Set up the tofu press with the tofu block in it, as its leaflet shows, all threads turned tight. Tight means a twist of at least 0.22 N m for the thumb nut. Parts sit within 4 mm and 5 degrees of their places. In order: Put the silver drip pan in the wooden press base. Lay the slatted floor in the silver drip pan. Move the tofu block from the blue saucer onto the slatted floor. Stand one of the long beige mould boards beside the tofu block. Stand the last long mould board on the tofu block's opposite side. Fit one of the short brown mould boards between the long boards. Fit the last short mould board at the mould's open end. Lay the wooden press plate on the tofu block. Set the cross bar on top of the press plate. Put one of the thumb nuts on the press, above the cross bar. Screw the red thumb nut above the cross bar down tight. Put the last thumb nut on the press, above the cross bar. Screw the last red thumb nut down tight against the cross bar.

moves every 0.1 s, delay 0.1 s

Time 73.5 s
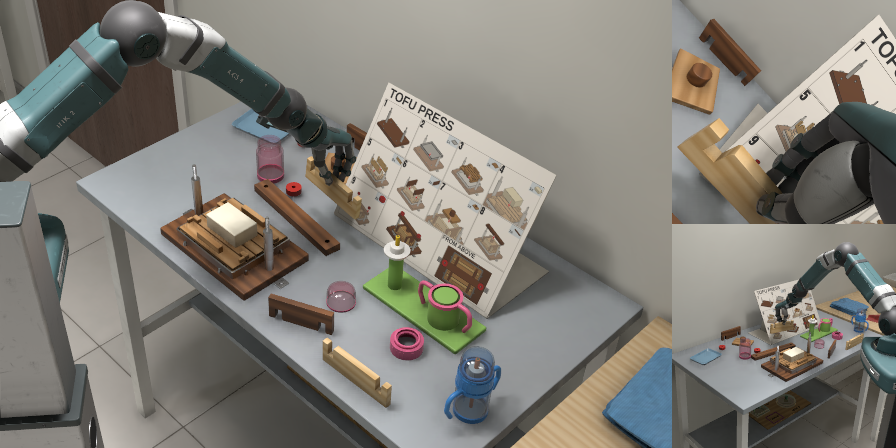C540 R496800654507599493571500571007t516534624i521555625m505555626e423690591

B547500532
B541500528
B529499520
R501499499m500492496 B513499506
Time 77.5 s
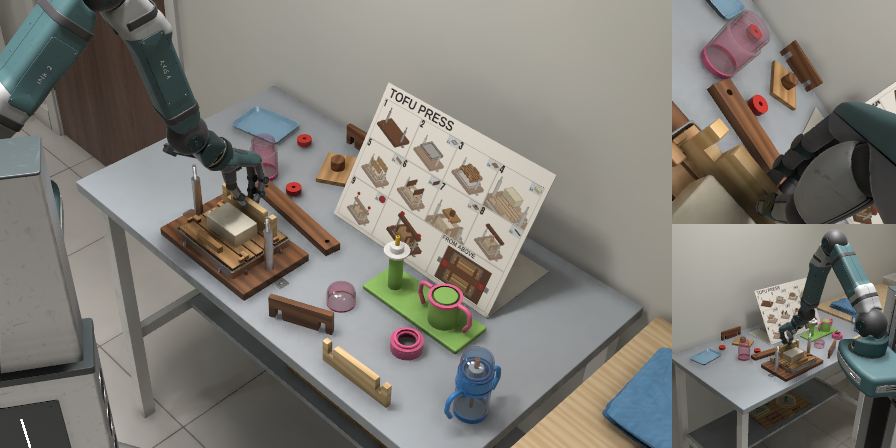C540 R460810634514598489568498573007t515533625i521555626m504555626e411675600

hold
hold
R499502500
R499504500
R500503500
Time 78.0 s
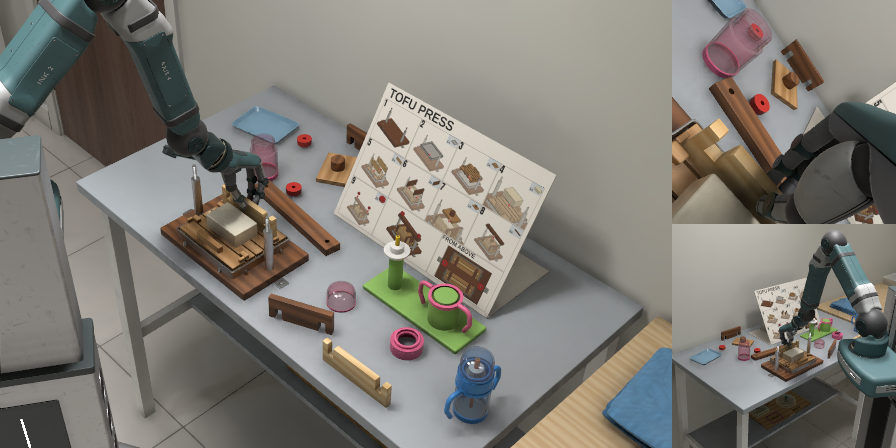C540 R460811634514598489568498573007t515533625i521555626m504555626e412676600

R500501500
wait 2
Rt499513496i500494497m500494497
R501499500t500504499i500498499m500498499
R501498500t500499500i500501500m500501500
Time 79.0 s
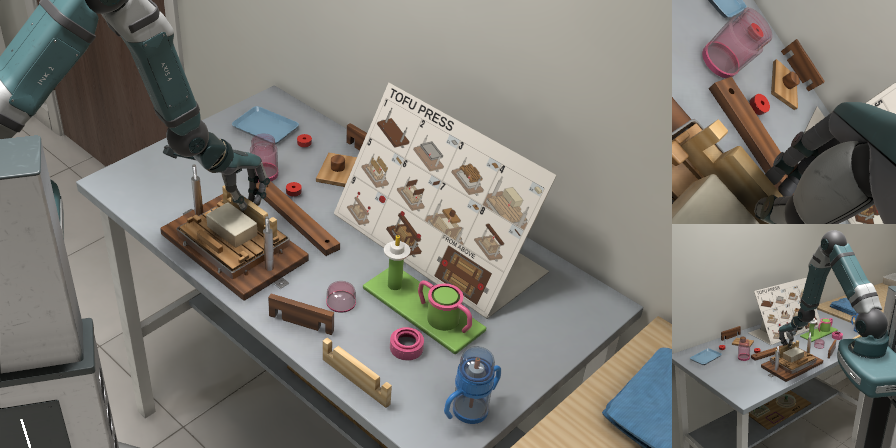C540 R460811634514598489568498573015t515529625i521560625m504559626e412676600

Rt500502500
R500498500
R503487501501502501500
R508479503502504502500t500496500i500505500m500505500
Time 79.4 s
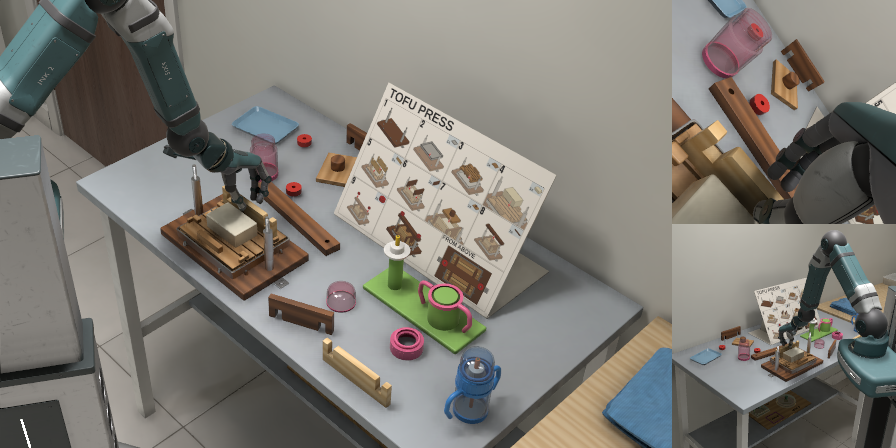C540 R460810634514598489568498573019t515529625i521563625m504564626e410674599

R518485508505508503500
R528496512507512505500
R533504514508515506500
R533507514509515505500
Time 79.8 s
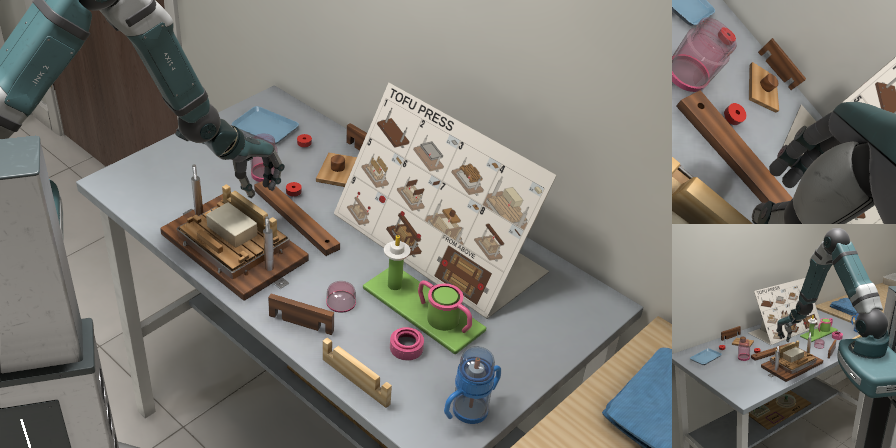C540 R469805639507600495578498563028t515525625i521568625m504569626e412676599

R533508513509515505500
R533508513509515505500
R533508513509515505500
R532508512509514505500
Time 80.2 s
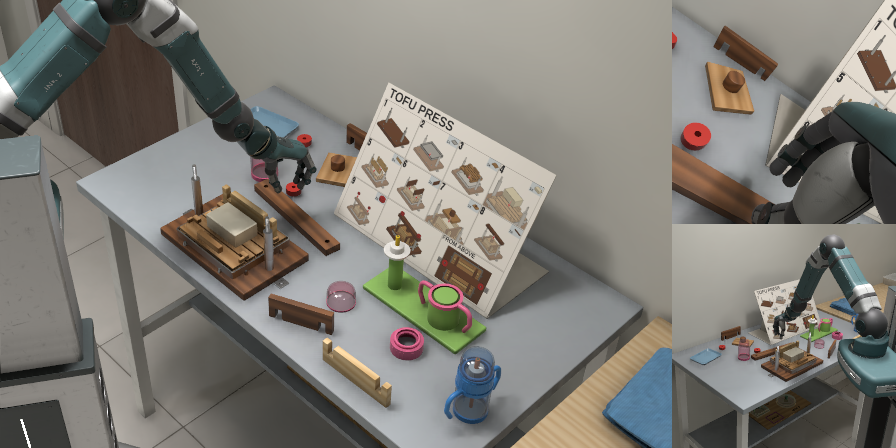C540 R485809646498600510591498540029t515525625i521568625m504569626e419684601

R529507511508513504500
R523506508507510503500
R513503504504506501500
R504501501
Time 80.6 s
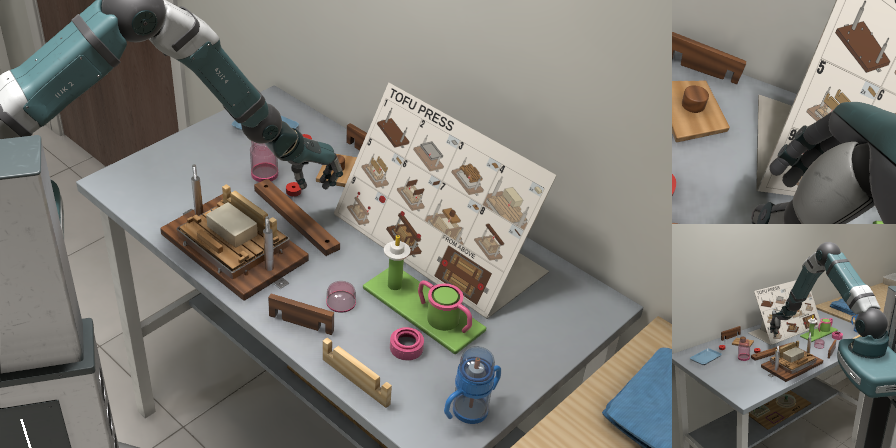C540 R494812650495598519596500527029t515525625i521568625m504569626e424691602

hold
R500500500500500500500
hold
hold
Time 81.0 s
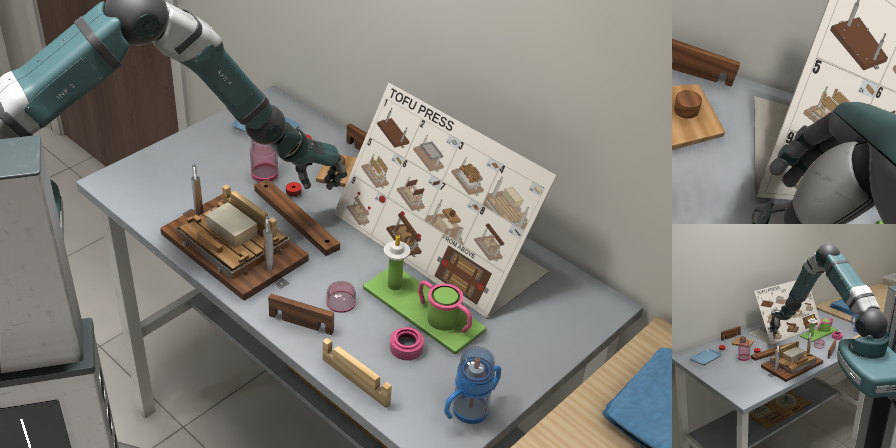C540 R495812651495598520597500526029t515525625i521568625m504569626e424691602

hold
B497500501
B491500503
B485500507
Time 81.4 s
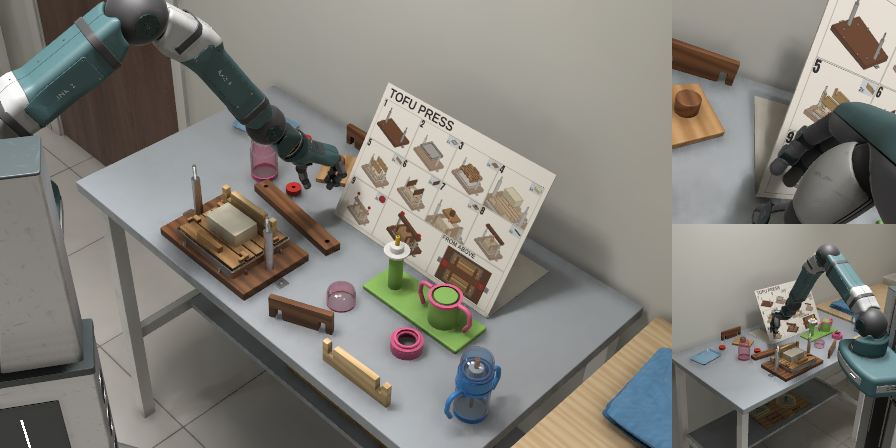C540 R495812650495598520597500526029t515525625i521568625m504569626e424691601

B478500510
B472500512
B467500514
B462499517
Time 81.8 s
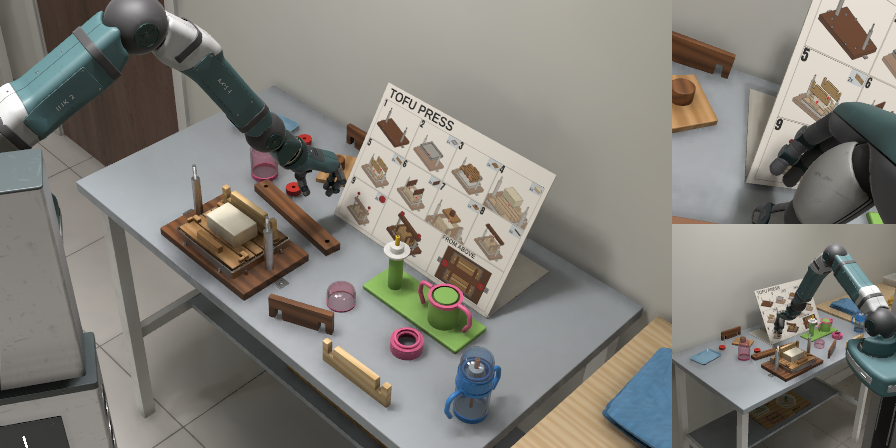C540 R494812642494598520596500529029t515525625i521568625m504569626e425691592

B456499519
B451499520
B446499521
R499499500 B442499524
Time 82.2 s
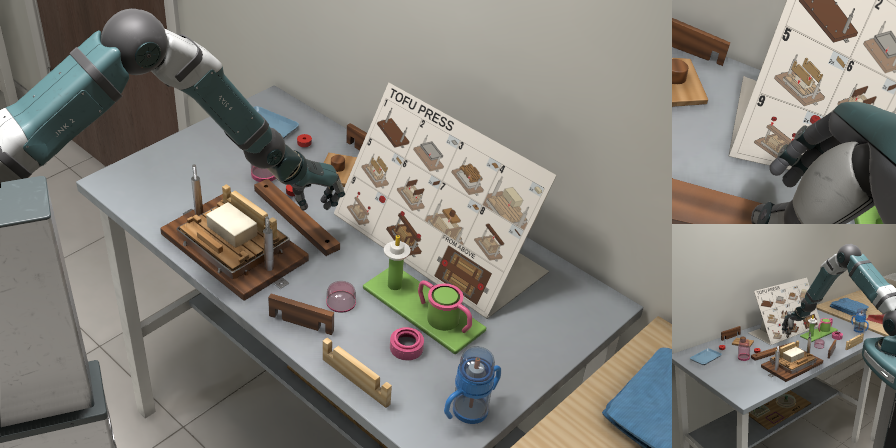C540 R493812628493598519593500536029t515525625i521568625m504569626e428691575

B438499525
B435498527
B432498528
B430498528
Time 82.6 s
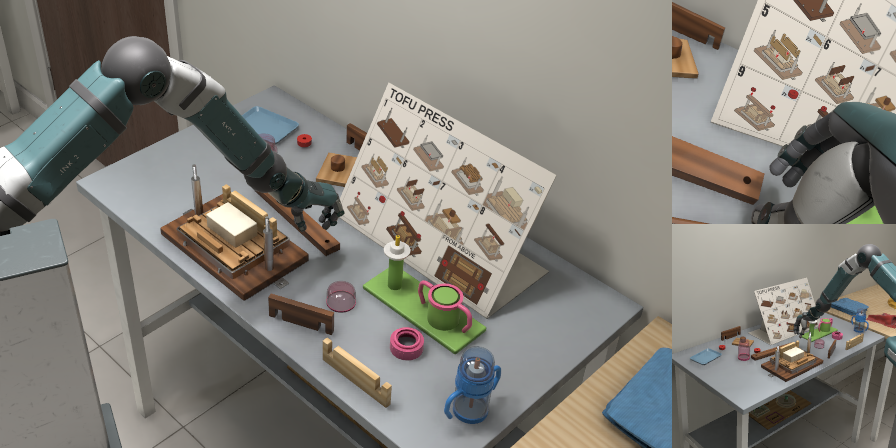C540 R493812613491598519590500543029t515525625i521568625m504569626e432691553

B428498528
B428498529
B427498529
B427498530
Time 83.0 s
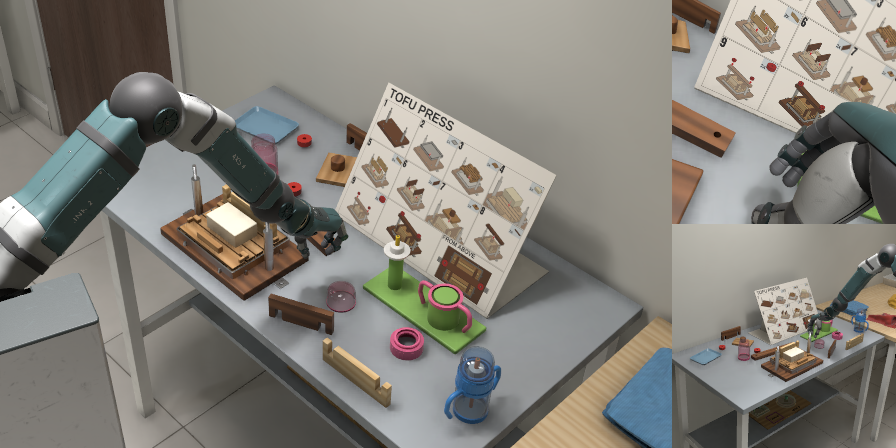C540 R496812592490598518586500551029t515525625i521568625m504569626e440691529

B426498530
B428498529
B429498528
B432498528
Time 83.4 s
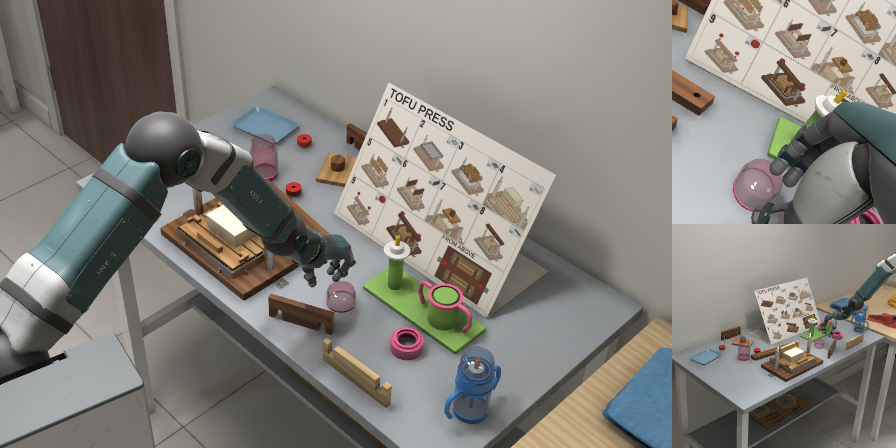C540 R499812575488598517581500558029t515525625i521568625m504569626e450691505

B434498527
B437498525
B441498523
B445499521
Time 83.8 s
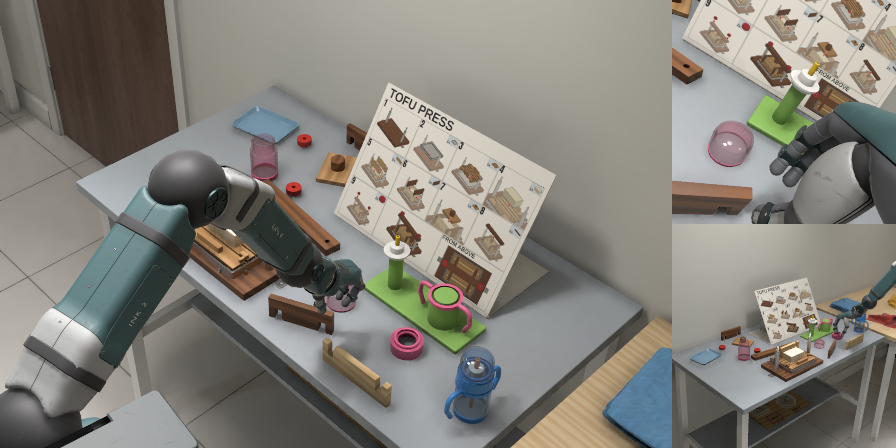C540 R504812559487598516576500564029t515525625i521568625m504569626e460691486

B449499519
B454499519
B459499518
R500501500 B464499514
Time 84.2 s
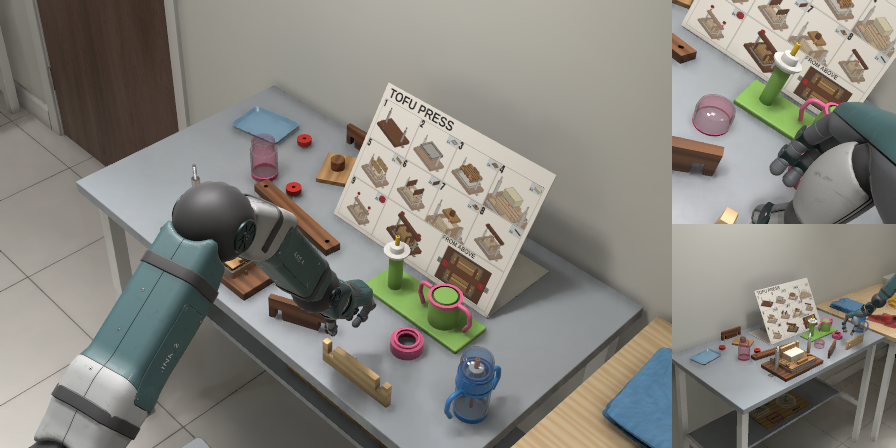C540 R509812547486598515572500569029t515525625i521568625m504569626e469691472

B470499511
B476499508
R500500501 B483499506
B489499504
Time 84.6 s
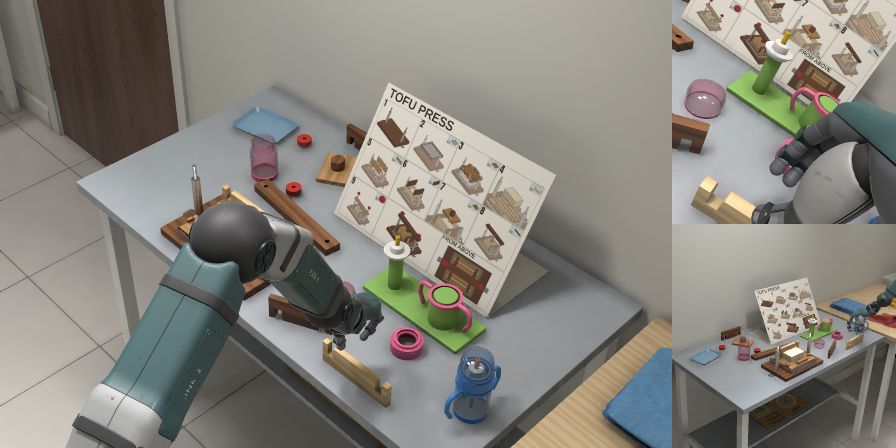C540 R511812541486598515571500571029t515525625i521568625m504569626e474691464

hold
hold
hold
hold
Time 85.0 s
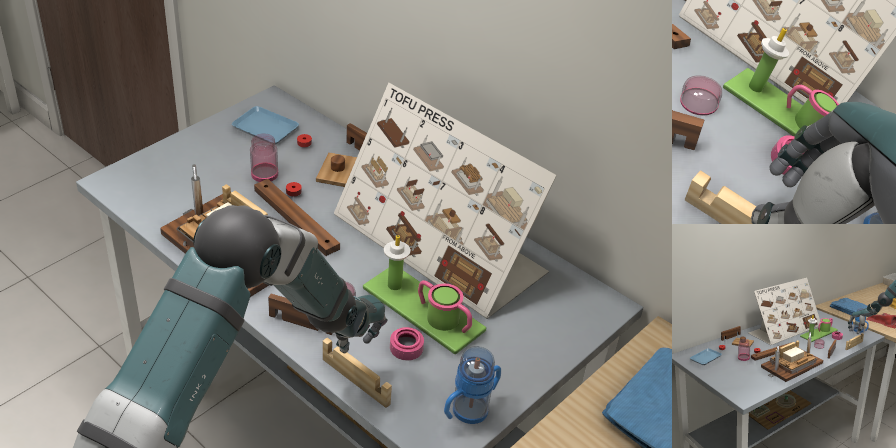C540 R512812541486598514571500571029t515525625i521568625m504569626e475691464

hold
hold
hold
R502506496 B500500500
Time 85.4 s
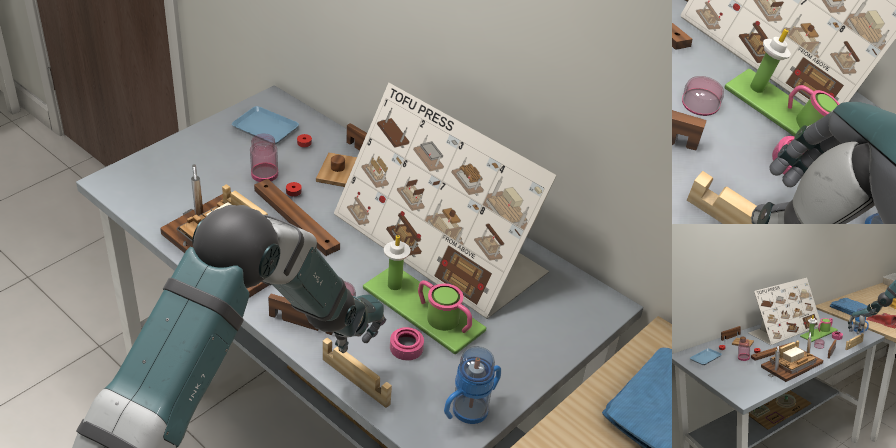C540 R512812541486598514570500571029t515525625i521568625m504569626e475691464

R504513492499500499500
R503518492
R502519495t500508500i500495500m500494500
R502517497
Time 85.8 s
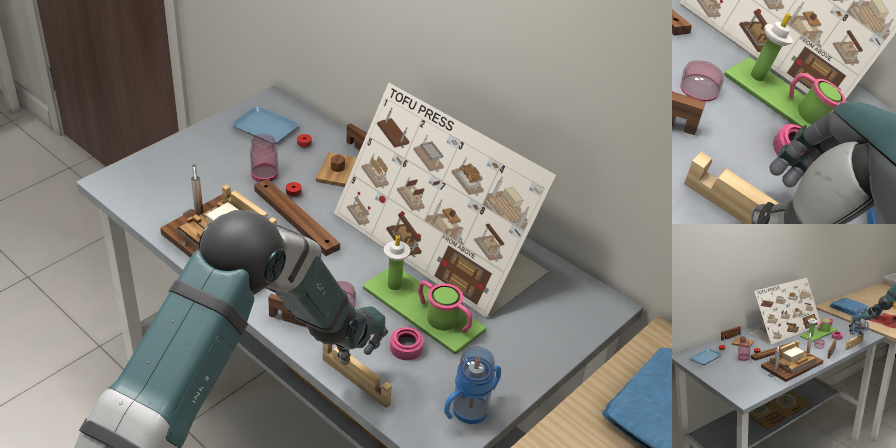C540 R513819538486598514570500571026t515526625i521567625m504568626e477695465

R501515499i500495500m500494500
R500509500t500506499i500495500m500494499
Rt500506500i500495500m500494500
Rt500505500i500495500m500494500
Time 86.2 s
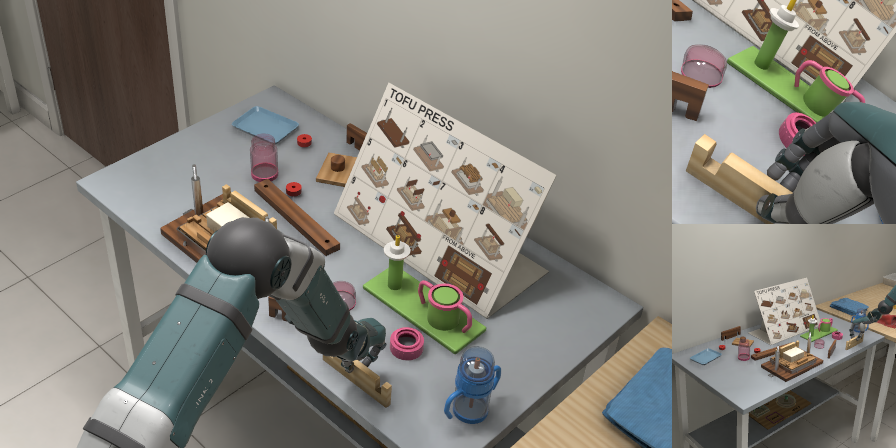C540 R513823538487598514570500571011t515535625i521561626m504560626e478698466

Rt500499500i500494500m500499500
Rt500504499i500498500m500498499
Rt501511496i499495498m501496498
Rt501518494i499493496m501495497
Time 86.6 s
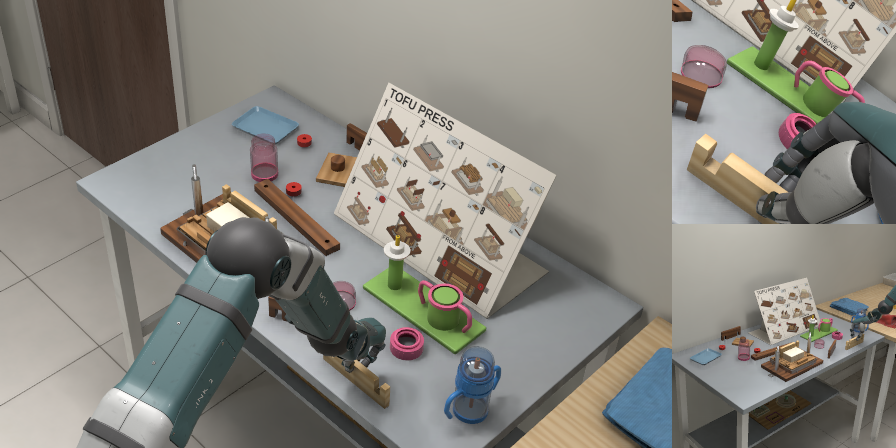C540 R513823538487598514571500571009t515535625i521559626m504558626e478698466

Rt501518493i499491496m500494497
R500498500t501517494i500490496
R498487500500499500500
R493475500t501515495
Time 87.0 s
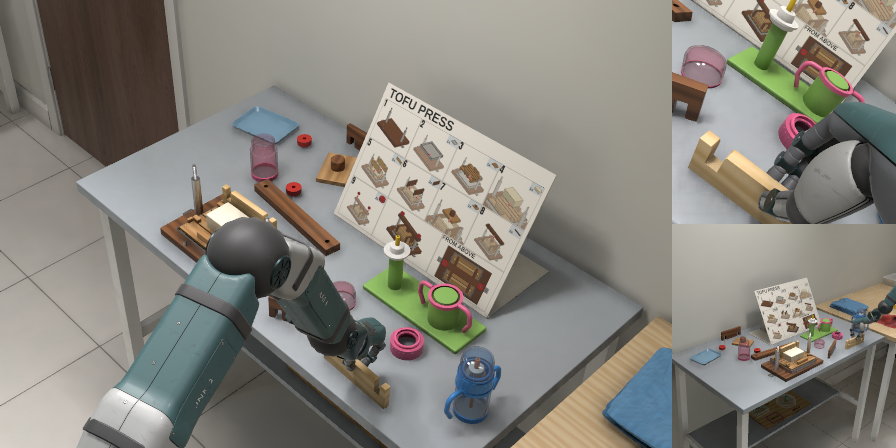C540 R513821538487598514570500571007t516537624i521559625m503558625e477696466

R481468500500497500500
R469467500500495500500
R463467501500493500500
R462469501499493500500
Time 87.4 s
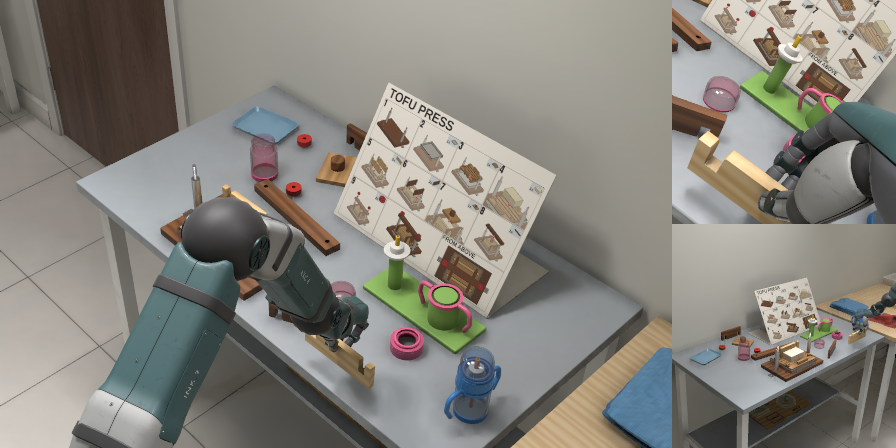C540 R502807538486598513565499576007t516537624i522559625m503558625e470684461

R468476501499495501500
R477483501500496501500
R487491501
R495497501500499500500
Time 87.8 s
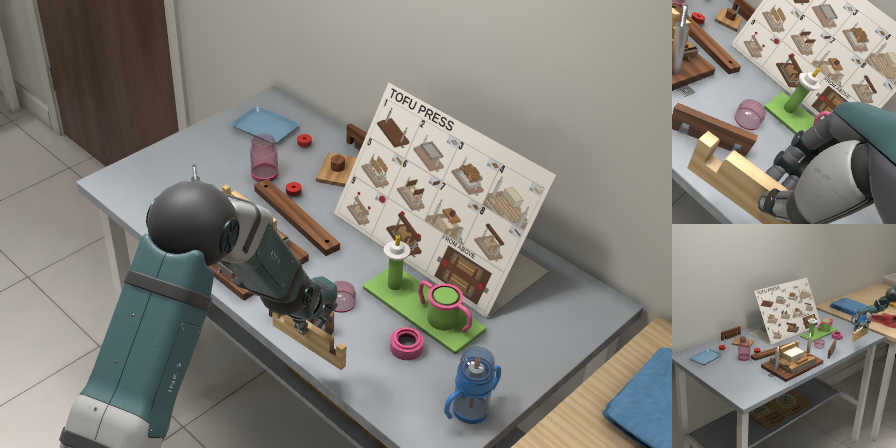C540 R491799538485598512561500580007t516537624i522559625m503558625e464678458

hold
hold
B502500499
B508500498
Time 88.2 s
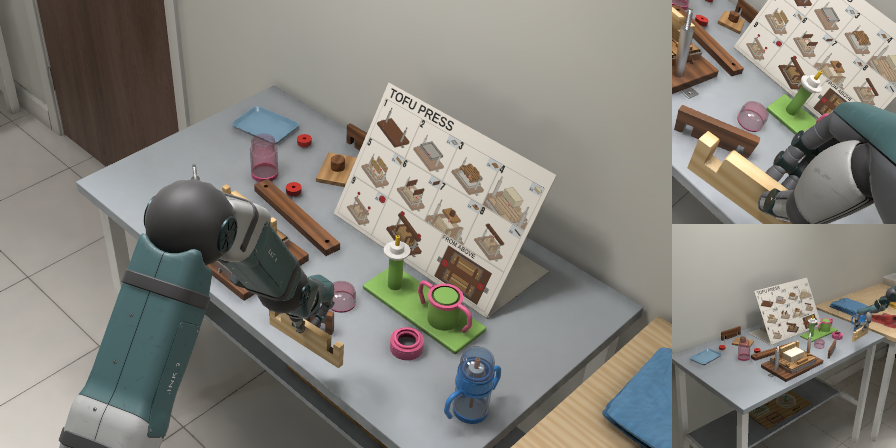C540 R491799538485598512561500580007t516537624i522559625m503558625e464678458

B518500497
B527500496
B536500495
B543500494
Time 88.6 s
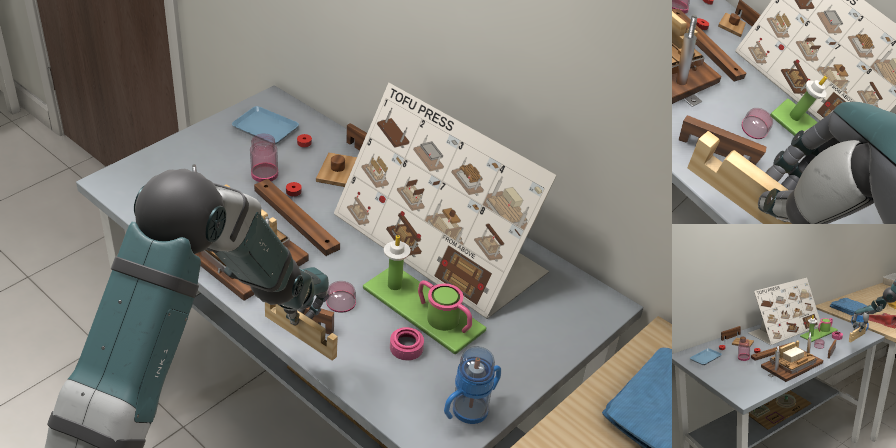C540 R487799545485598512562500578007t516537624i522559625m503558625e458678466

B551500492
B557500490
B562500488
B565499486
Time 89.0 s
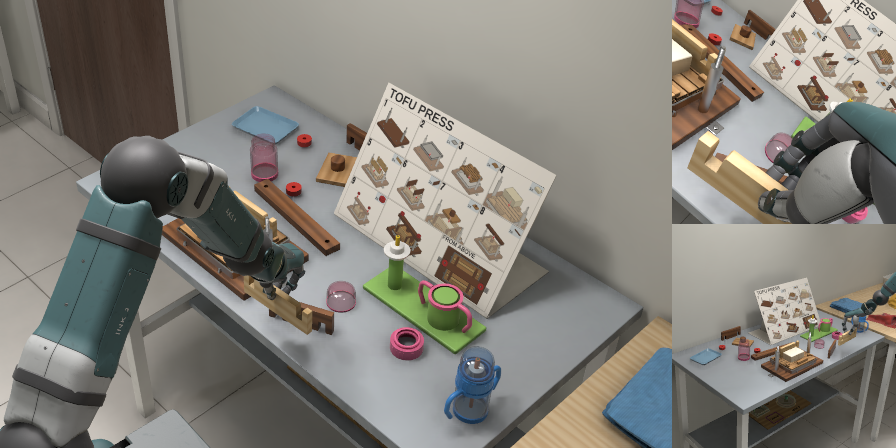C540 R475799562486598512564500577007t516537624i522559625m503558625e444678483

B568499485
B569499486
B569499487
B568499486
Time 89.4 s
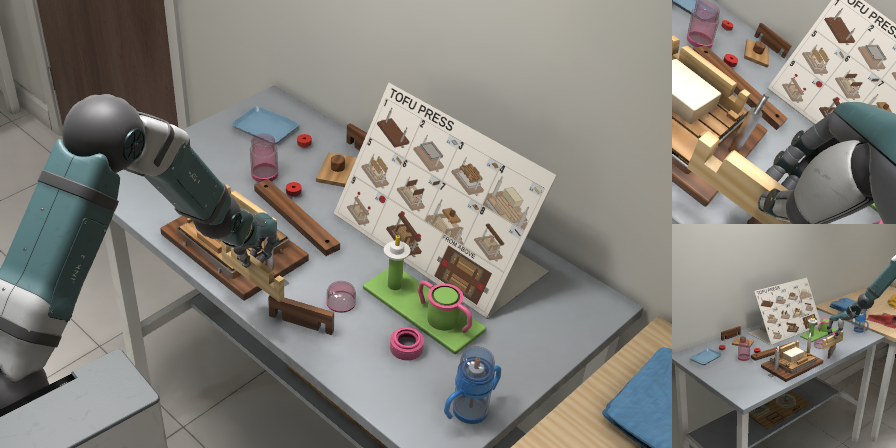C540 R463799583486598513568500574007t516537624i522559625m503558625e428678506

B566499487
B562499488
B557500489
B551500491
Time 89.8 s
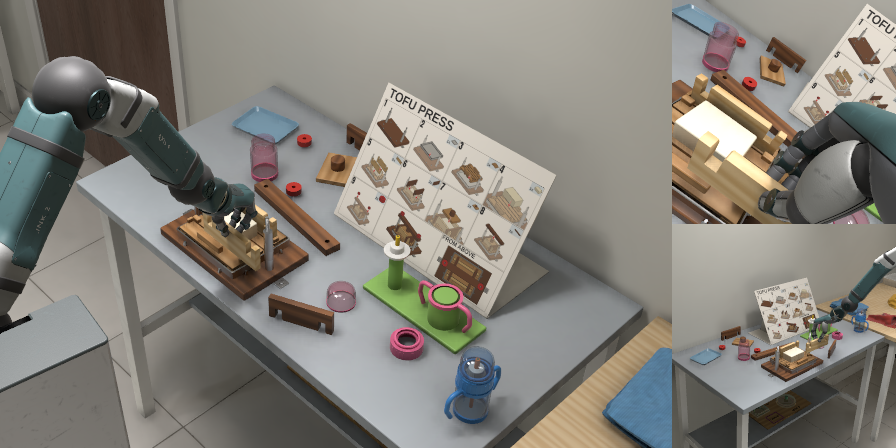C540 R452799603487598513570500571007t516537624i522559625m503558625e414678527

B544500490
B536500491
B527500494
B519500496
